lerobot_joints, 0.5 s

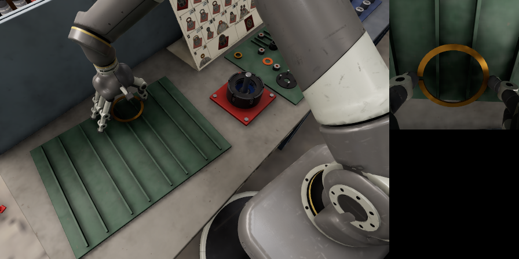R joints 6 53 35 88 -51 59 -65, 648 188 46, 0 0 -100, -1 100 0, 106, tips 0 -67 176, 30 107 171, 0 62 178, -30 103 173. Torso joints 813. Base. Camera 137 269 670, 41 -29 -86, -60 -80 -2
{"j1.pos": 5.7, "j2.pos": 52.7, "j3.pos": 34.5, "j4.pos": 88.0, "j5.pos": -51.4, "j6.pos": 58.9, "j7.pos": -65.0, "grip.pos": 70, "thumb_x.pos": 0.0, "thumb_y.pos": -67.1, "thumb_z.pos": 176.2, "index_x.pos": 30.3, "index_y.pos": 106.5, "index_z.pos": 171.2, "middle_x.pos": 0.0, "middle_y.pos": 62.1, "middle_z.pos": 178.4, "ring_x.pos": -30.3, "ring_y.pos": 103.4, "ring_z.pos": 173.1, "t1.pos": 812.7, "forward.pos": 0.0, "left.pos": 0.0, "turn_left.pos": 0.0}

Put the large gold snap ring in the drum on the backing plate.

{"j1.pos": 7.2, "j2.pos": 50.9, "j3.pos": 35.0, "j4.pos": 89.9, "j5.pos": -50.9, "j6.pos": 58.8, "j7.pos": -65.6, "grip.pos": 60, "thumb_x.pos": 0.0, "thumb_y.pos": -58.8, "thumb_z.pos": 176.6, "index_x.pos": 30.3, "index_y.pos": 98.1, "index_z.pos": 175.4, "middle_x.pos": 0.0, "middle_y.pos": 49.2, "middle_z.pos": 178.4, "ring_x.pos": -30.3, "ring_y.pos": 108.5, "ring_z.pos": 169.1, "t1.pos": 812.8, "forward.pos": 0.0, "left.pos": -0.1, "turn_left.pos": 0.0}
